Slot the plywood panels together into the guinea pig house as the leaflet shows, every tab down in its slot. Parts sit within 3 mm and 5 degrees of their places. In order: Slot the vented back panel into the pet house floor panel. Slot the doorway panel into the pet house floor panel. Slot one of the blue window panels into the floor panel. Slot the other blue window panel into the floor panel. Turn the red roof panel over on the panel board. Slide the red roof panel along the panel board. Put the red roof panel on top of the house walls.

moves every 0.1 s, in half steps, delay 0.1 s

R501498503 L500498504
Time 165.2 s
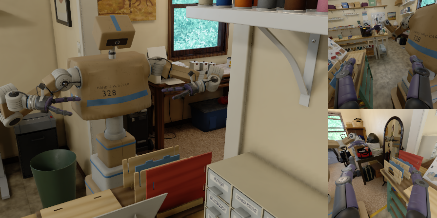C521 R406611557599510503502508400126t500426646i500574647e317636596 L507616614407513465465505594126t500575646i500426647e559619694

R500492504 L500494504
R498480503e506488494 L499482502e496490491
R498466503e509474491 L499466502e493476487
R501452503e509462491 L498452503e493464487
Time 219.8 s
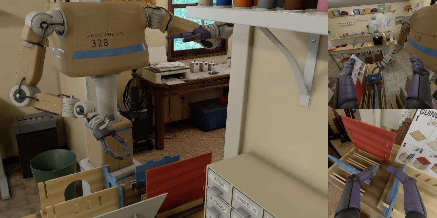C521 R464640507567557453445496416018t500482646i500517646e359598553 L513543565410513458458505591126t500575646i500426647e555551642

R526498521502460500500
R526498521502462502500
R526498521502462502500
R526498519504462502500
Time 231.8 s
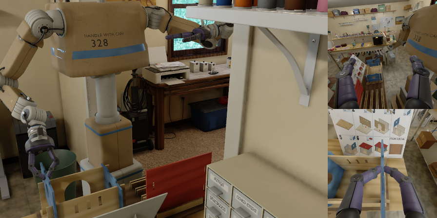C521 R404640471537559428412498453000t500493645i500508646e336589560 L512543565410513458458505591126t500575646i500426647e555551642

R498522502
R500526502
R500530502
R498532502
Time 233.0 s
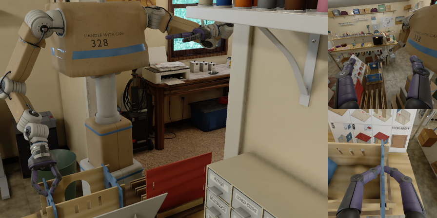C521 R404656471537559428412498453000t500493645i500508646e343594561 L512543565410513458458505591126t500575646i500426647e555551642

L498498502
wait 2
R498498502
Rt500518490i500470482
Rt500507497i500489495
Rt500499500i500501500
Rt500497500i500503500
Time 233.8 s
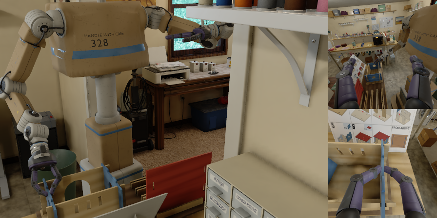C521 R404656471537559428412498453001t500491645i500510647e343594561 L512543565410513458458505591126t500575646i500426647e555551642

Rt500495500i500504500
Rt500492500i500506500
hold
Rt500496500
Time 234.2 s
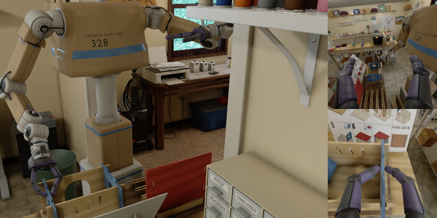C521 R404656471537559428412498453012t500485645i500514646e343594561 L512543565410513458458505591126t500575646i500426647e555551642

R500494502e497496492
R500484502
R498470502t500500501
R496458502
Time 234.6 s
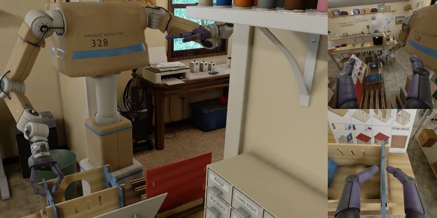C521 R404654471537559428412498453017t500483646i500517647e341592560 L513543565410513458458505591126t500575646i500426647e555551642

R498448500
R500446502
R500446502
R498454502
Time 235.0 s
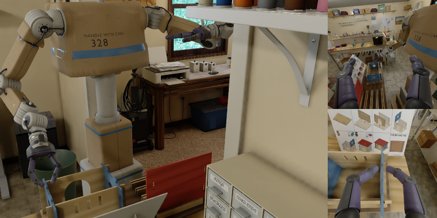C521 R404643471537559428412498453017t500483646i500517647e337590560 L512543565410513458458505591126t500575646i500426647e555551642

R498466500
R500480500
hold
hold
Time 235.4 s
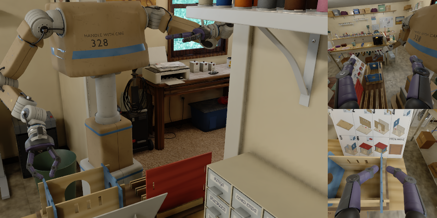C521 R404639471537559428412498453017t500483646i500517647e335589560 L512543565410513458458505591126t500575646i500426647e555551642

hold
B500500505
B500499519
B501499537
B501498551
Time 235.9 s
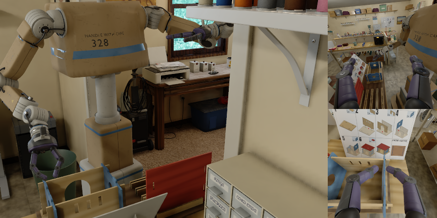C521 R409639470539559429413498450017t500483646i500517647e337589558 L514543568412513455455505589126t500575646i500426647e554551645

B501498558
B501498554
B501499542
B500499523
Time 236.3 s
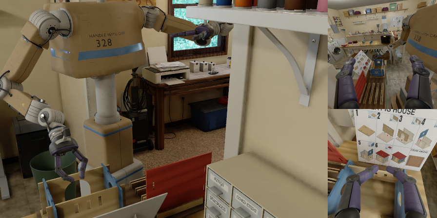C521 R434639468550559437423498437017t500483646i500517647e349589542 L521543582420513441441505581126t500575646i500426647e548551666

hold
hold
hold
hold
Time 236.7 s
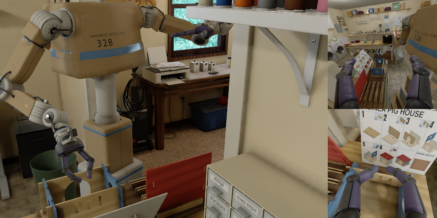C521 R436639468551559437424498436017t500483646i500517647e349589540 L521543583421513440440505580126t500575646i500426647e547551667

hold
hold
R506486505500496500500
R513476506500492500500
R527470509500484500500
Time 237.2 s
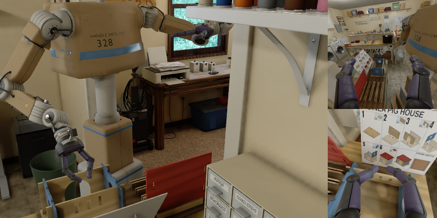C521 R437638468552559438425498434017t500483646i500517647e349588539 L521543583421513440440505580126t500575646i500426647e547551667

R539472512500478500500
R551470516500470498500
R558468519500466498500
R562466519502464498500
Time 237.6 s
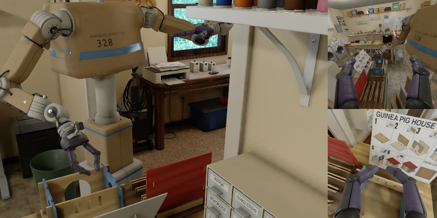C521 R444633471560559446434498425017t500483646i500517647e350587534 L521543583421513440440505580126t500575646i500426647e547551667

R562466519502462500500
R564466519502462500500
R564464521500462498500
R564464521502462498500
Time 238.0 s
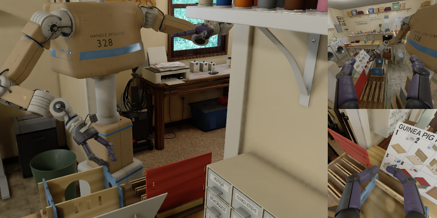C521 R459626475573559465458498409017t500483646i500517647e357583521 L521543583421513440440505580126t500575646i500426647e547551667

R564462521502462500500
R566462519502462500500
R566464519500462498500
R566464519500462498500
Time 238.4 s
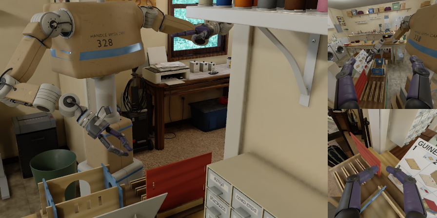C521 R473619479580559486483499401017t500483646i500517647e368580512 L521543583421513440440505580126t500575646i500426647e547551667

R564464519502462500500
R564464519502462500500
R566464519500462500500
R568462520500462498500
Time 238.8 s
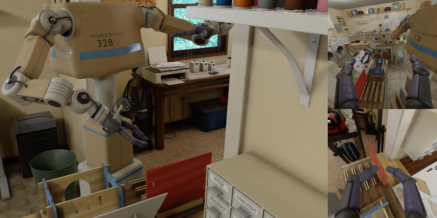C521 R487613484581558508510500400017t500483646i500517647e385574504 L521543583421513440440505580126t500575646i500426647e547551667

R566464519500464500500
R564464519500464500500
R562466521500464500500
R556476522502470500500
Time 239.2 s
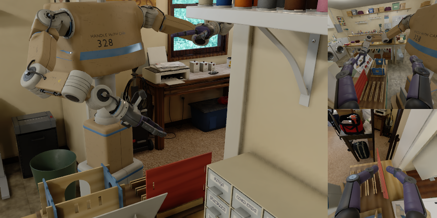C521 R499607487577558526532500405017t500483646i500517647e401566500 L522543583421513440440505580126t500575646i500426647e547551667

R550484524502476500500e631396514
R534496516500488502500e604418526
R521502506496496502500
R507506507
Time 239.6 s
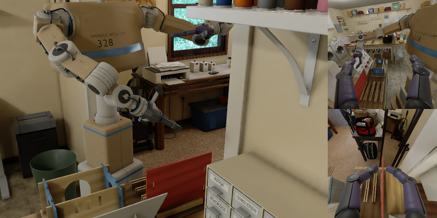C521 R511604491572557541549501413017t500483646i500517647e426547502 L522543583421513440440505580126t500575646i500426647e547552667

R497502506
R493498505500500500500
hold
hold
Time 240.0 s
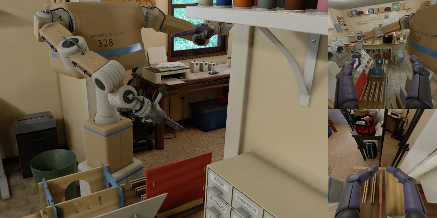C521 R512605491571557541550500413017t500483646i500517647e428546503 L522543583421513440440505580126t500575646i500426647e547552667

hold
R493504507e502508502 L496504502e501504494
R493518505e500522500 L496518502e501518494
R493534505e498540500 L496536502e501534494
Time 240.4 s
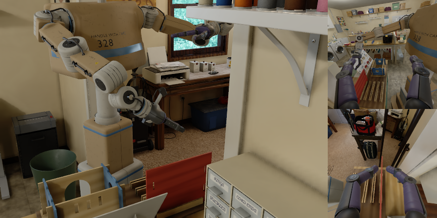C521 R512606491571557541549500413017t500483646i500517647e428546503 L522544583421513440440505580126t500575646i500426647e547552667

R493546505e500548500 L496548502e500544496
R493552507e504550504 L496552502e500546498
R493550507e504548504 L494552503e500544496
R495540508e504542502 L494542503e500538496
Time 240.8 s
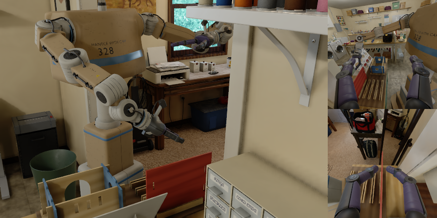C521 R512618491571557541549500413017t500483646i500517647e428558503 L522556583421513440440505580126t500575646i500426647e547563668

R493534505e504540502 L496536502e503536494
R493536505e504544502 L496538502e503538494
R495540506e502546500 L496542502e503542494
R495536506e500544498 L496536502e503538494
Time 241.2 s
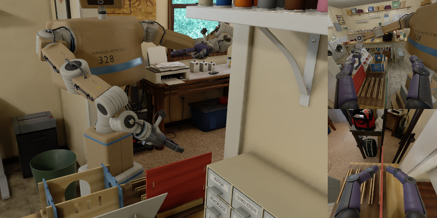C521 R512627491571557541549500413017t500483646i500517647e427567503 L522565583421513440440505580126t500575646i500426647e547572668

R493522505e498534498 L496524502e503528492
hold
hold
R493496507
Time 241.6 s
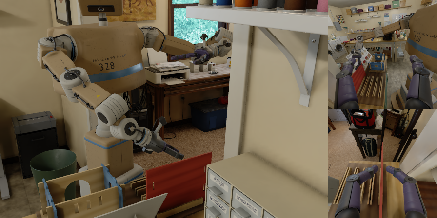C521 R512630491571557540549500413017t500483646i500517647e427571502 L522568583421513440440505580126t500575646i500426647e547576667

hold
hold
R493512507
R493528509
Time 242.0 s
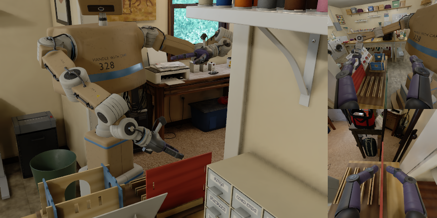C521 R512631491571557540549500413017t500483646i500517647e427572503 L522568583421513440440505580126t500575646i500426647e547576667

R493534511
R493528509
R493516507
hold
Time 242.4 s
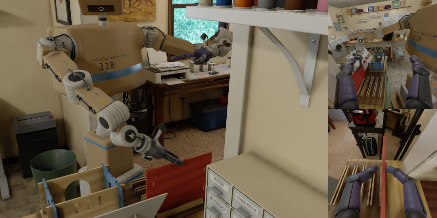C521 R512637492571557541550500413017t500483646i500517647e428574504 L522568583421513440440505580126t500575646i500426647e547576667

hold
Rt500506500i500495500
hold
Rt500506500i500495500
Rt500506500i500495500
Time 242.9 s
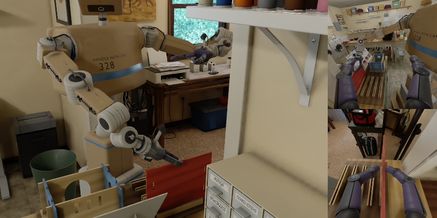C521 R512638492571557541549500413009t500488646i500513647e428575505 L522568583421513440440505580126t500575646i500426647e547576667

Rt500506500i500495500
Rt500506500i500495500
Rt500509495i500485493
Rt500518489i500471483
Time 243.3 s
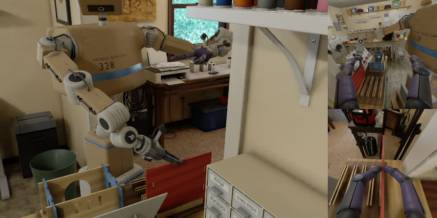C521 R512638492571557540549500413002t500492647i500511648e428575505 L522568583421513440440505580126t500575646i500426647e547576667

Rt500526482i500461472
Rt500525484i500463474
Rt500526484i500462474
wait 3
R493482505
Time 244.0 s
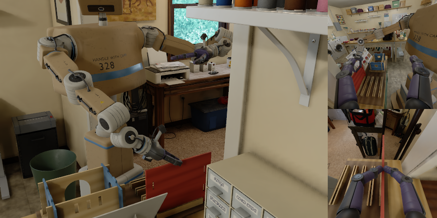C521 R512638492571557540549500413000t500493645i500509646e428575505 L522568583421513440440505580126t500575646i500426647e547576667

R493468505
R493452507
R493444513498498498500
R485452523493498493500e434542475
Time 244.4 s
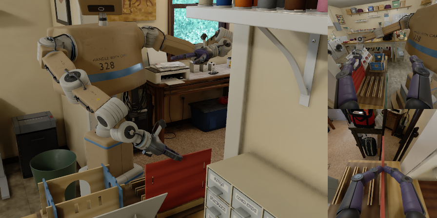C521 R512632492571558540549500413000t500493645i500509646e427573503 L522568583421513440440505580126t500575646i500426647e547576667

R475462523483500488500
R465474524476502483500
R464482530472502481500e417576509
R466490534472500479500
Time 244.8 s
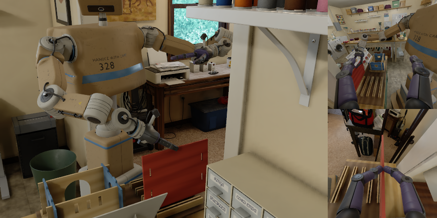C521 R507626496577556530547481414000t500494645i500509646e405590500 L521568583421513440440505580126t500575646i500426647e547576667

R468494533470500479500
R470494533470500479500
R468494533470500479500
R466494532470500479500
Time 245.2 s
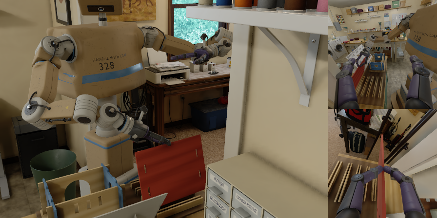C521 R501625502584550519543457420000t500494645i500509646e390600504 L522568583421513440440505580126t500575646i500426647e547576667

R466496532470502479500
R468496533470502479500
R468498533470500481500
R468498531470500481500t500524485i500462473
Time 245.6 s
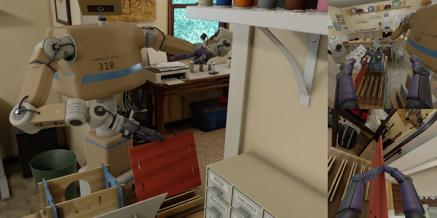C521 R494624508591541508535436432000t500497644i500505645e376606510 L521568583421513440440505580126t500575646i500426647e547576667

R466500531470502479500t500522486i500467477
R463500528470502479500
R459502524472502481500
R454504519470502481500i500466476
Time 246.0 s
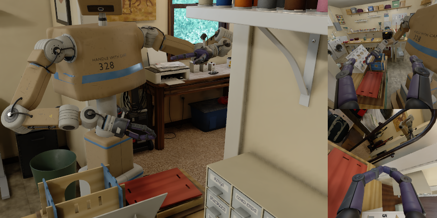C521 R487624513596529500524419447000t500496644i500506645e364610519 L521568583421513440440505580126t500575646i500426647e547576667

R448506516470502481500
R438508511470502479500
R433510507470502479500t500518489i500471482
R425514502468502478500t500512493i500480488
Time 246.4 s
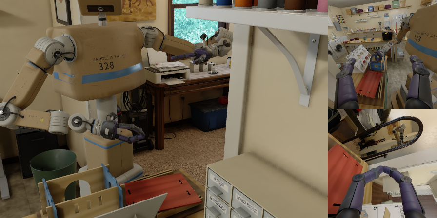C521 R475626515599514494512407465000t500496644i500506645e350609529 L521568583421513440440505580126t500575646i500426647e547576667

R422514497470502479500t500505496i500489494
R414516493470502479500t500498500i500499499
R409520488470502481500t500498500i500501500
R403522487470502481500
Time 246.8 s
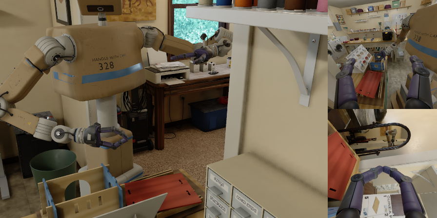C521 R459629513600499491498401486000t500493644i500507645e339603535 L521568583421513440440505580126t500575646i500426647e547576667

R403520485470502479500
R403520485470502479500t500498501i500500501
R405522486470502479500t500499501
R401522483470502479500i500499501
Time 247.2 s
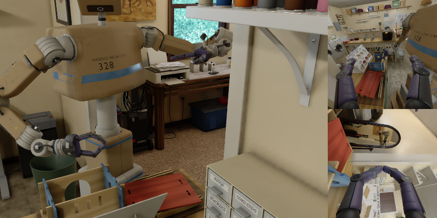C521 R439633510598484492484402507000t500492645i500508646e334600539 L521568583421513440440505580126t500575646i500426647e547576667

R403522483472502479500t500501501i500498501
R411524484476502483500t500502500i500497500
R425528484479500486500t500509495i500485492
R443532484487500491500t500519489i500471482
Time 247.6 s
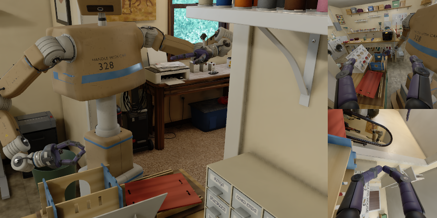C521 R422637507596473494475406524000t500492646i500507647e334602542 L521568583421513440440505580126t500575646i500426647e547576667

R457536485495500493500t500524485i500465475
R471532489498500496500t500517490i500474483
R483524492t500509495i500483491
R490512495t500502498i500493496
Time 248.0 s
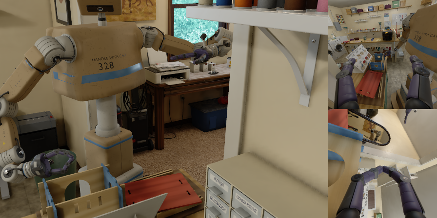C521 R414644504595468496470409528000t500494644i500505646e341608542 L521568583421513440440505580126t500575646i500426647e547576667

Rt500498500i500500499
hold
R500498502t500499500
Ri500499500
R507488507t500495501i500504501
R517476514t500484501i500517502
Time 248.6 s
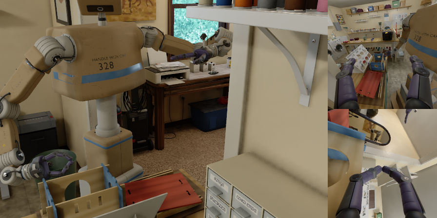C521 R414645503595468496471409528000t500491645i500506646e341608542 L521568583421513440440505580126t500575646i500426647e547576667

R528462521t500475501i500527502
R539450528t500478500i500525500
R551444532500502504500t500488500
R563440533497502510500i500507499
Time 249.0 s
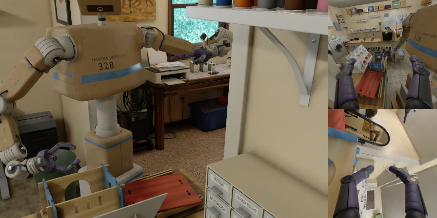C521 R420637508595468496471409528047t500467646i500531647e335603543 L521568583421513440440505580126t500575646i500426647e547576667

R570452526494506517500i500502500
R573470516493508527500
R568490507492510533500t500501500i500499500e492468459
R562502503492510537500
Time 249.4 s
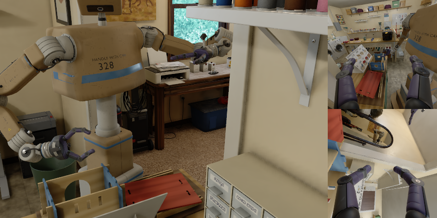C521 R433629511597479493482407532053t500465646i500535647e331597540 L521568583421513440440505580126t500575646i500426647e547576667

R559508496490510537500t500501500
R557510496490510537500t500501500i500499500
R557508496490512537500
R559508496490512537500
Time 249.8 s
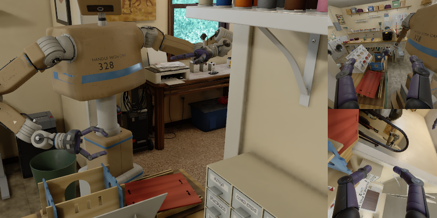C521 R446631511599503487508408538051t500466646i500534647e332594533 L521568583421513440440505580126t500575646i500426647e547576667

R557508498490510537500
R559510496492510537500
R557510496492510537500
R557510496490510537500
